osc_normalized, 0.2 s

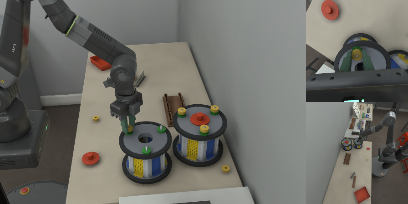R 511 -120 165, 0 0 -100, 67 74 0, 25. Base. Camera 545 -994 903, 5 81 -59, 100 -7 -2

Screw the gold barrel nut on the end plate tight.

[0.000, 0.000, 0.000, -0.001, 0.000, -0.607, 1.00, 0.000, 0.000, 0.000]
